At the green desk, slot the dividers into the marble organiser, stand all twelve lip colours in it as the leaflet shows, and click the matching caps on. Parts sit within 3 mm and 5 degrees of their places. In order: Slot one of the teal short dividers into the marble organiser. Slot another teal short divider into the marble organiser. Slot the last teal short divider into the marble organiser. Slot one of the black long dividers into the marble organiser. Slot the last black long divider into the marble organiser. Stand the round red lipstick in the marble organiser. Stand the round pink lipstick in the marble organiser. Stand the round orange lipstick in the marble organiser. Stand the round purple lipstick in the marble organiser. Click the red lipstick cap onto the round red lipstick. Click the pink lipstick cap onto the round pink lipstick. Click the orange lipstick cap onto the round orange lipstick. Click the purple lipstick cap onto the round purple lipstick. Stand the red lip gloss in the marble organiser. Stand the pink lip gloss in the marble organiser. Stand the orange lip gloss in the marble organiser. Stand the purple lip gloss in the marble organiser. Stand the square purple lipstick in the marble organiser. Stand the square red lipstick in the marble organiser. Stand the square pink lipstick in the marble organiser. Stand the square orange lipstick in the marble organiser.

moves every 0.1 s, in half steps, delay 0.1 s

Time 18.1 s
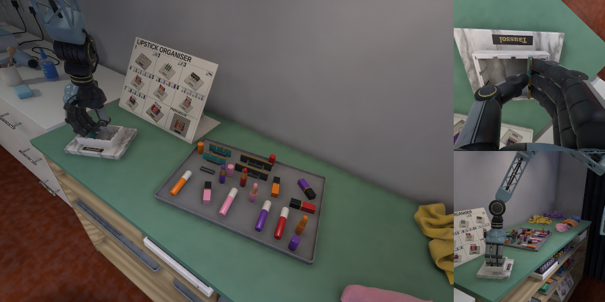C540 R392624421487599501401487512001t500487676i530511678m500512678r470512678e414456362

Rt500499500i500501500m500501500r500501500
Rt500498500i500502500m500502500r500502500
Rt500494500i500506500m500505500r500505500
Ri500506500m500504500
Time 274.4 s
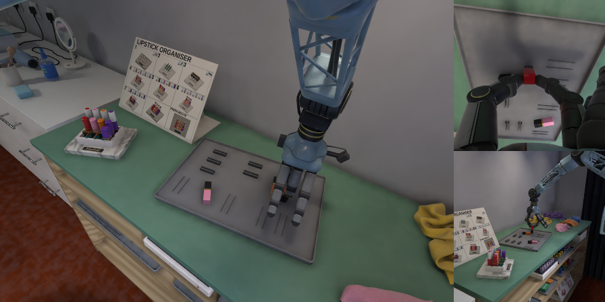C540 R553617361498600501465500406017t500478676i530618663m500518678r470618663e499476289

R466422512498510501500t500509497i500492505r500497502
R441424521498514501500i500492505r500501500
R423436527498516501500i500492505r500501499
R412450530498518501500i500492505e465446510
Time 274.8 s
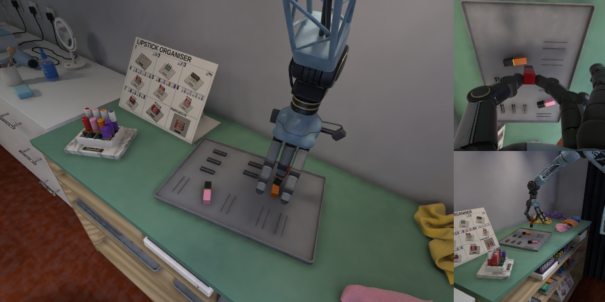C540 R543601365499600500456499410016t500479675i530608669m500518677r470608670e493463289

R406462531496520501500i500492505r500498501e469456509
R404470530496520501500i500492504r500495503e464458520
R401476533498520501500e457458533
R399482535498522501500r500495503
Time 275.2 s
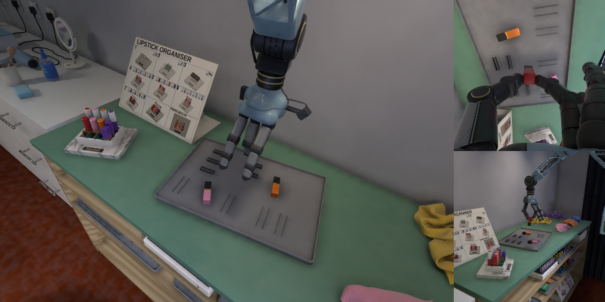C540 R523593371499600498443497418016t500479675i530598675m500518677r470605672e485452292

R401486533496524501500i500497501
R402488532496524501500
R402490532496524501500e473482524
R402490532496524501500
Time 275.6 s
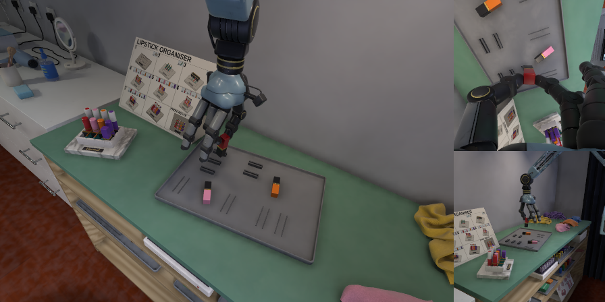C540 R501590379498600496429496430016t500479675i530594676m500518678r470602674e474443301

R404494530496524501500
R399496533498524501500
R399496533496526499500e460484538
R402496530496526499500e473494533
